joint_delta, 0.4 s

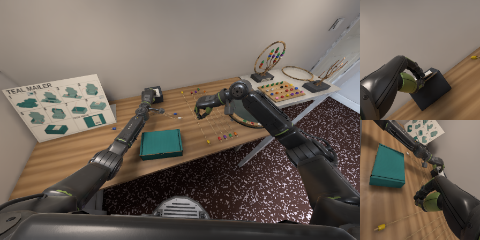R joints 53 35 -48 96 79 -71 -26, 504 -87 964, 2 8 -100, 33 94 9, 0, tips 15 42 124, 24 50 125, 7 51 125, -10 41 61, -21 41 55. L joints 38 12 -25 54 -63 -12 88, 750 204 887, 75 -1 -66, -66 0 -75, 1, tips 16 -43 122, 23 -58 124, 6 -60 124, -10 -40 62, -21 -39 56. Torso joints 453. Base. Head 2 50. Camera 103 2 1417, 64 2 -77, 4 -100 0

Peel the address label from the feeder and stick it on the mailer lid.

Rt500504499i500497499m500498499r500500500l500500500 L461593395713751353346499t500497499i500501500m500500500r500500497l500499497 B500500500
